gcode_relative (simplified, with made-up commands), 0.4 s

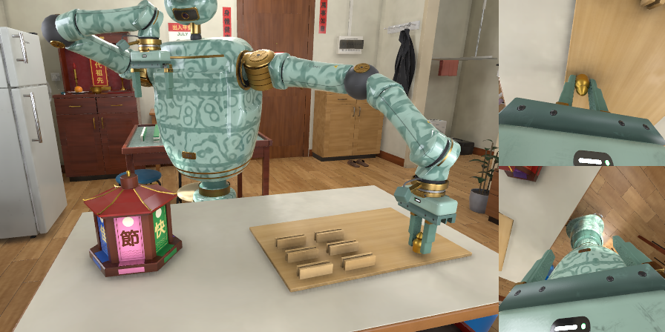R 285 -17 336, 0 0 -100, 0 -100 0, 110. L 303 731 32, 0 0 -100, -73 -69 0, 24. Base. Camera 1059 694 403, -86 -43 -28, -45 89 0

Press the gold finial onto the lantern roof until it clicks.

T2 G91 G1 X24.5 Y-50.6 Z59.0 A0.0 B0.0 C0.0 S0.0
